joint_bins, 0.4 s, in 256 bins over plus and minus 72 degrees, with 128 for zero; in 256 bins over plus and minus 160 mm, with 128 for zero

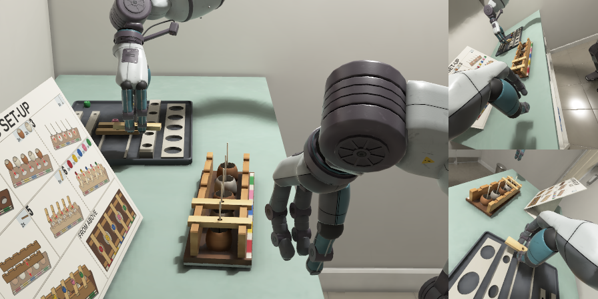R joints 84 50 -89 70 120 -58 -70, 762 -318 90, 1 0 -100, 24 97 0, 16, tips 22 40 153, 34 77 154, 9 75 155. L joints 48 54 -32 92 95 -82 -61, 638 349 142, 0 0 -100, -15 99 0, 20, tips 21 -38 153, 30 -78 155, 6 -78 154. Torso joints 554. Base. Camera 923 974 559, -25 -89 -38, -96 26 2

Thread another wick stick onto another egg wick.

133 128 122 151 117 139 154 2 128 128 128 128 128 128 128 128 128 128 128 128 128 128 128 128 43 128 128 128 128 128 128 128 128 128 127 128 128 128
